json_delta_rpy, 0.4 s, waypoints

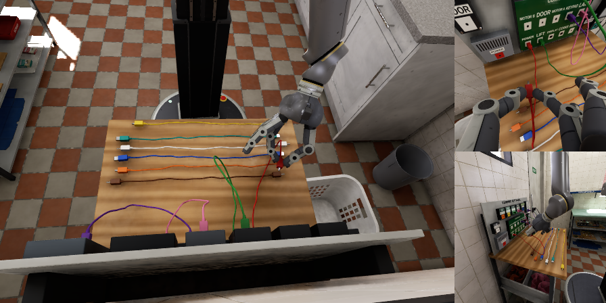R 580 146 954, 61 -33 -73, -50 -87 -2, 10, tips 0 -19 176, 30 95 176, 0 14 178, -30 94 176. Camera 862 -120 1565, -45 17 -88, 16 98 11

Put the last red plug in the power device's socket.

{"arm": {"position": {"x": 83.1, "y": 24.9, "z": -41.4}, "rotation": {"roll": 0.4, "pitch": -0.2, "yaw": 12.9}, "grip": 0.00, "thumb": {"thumb_x": 0.0, "thumb_y": 20.0, "thumb_z": -9.0}, "index": {"index_x": 0.0, "index_y": -0.7, "index_z": -0.1}, "middle": {"middle_x": 0.0, "middle_y": -29.1, "middle_z": -14.0}, "ring": {"ring_x": 0.0, "ring_y": 1.5, "ring_z": 0.1}}}
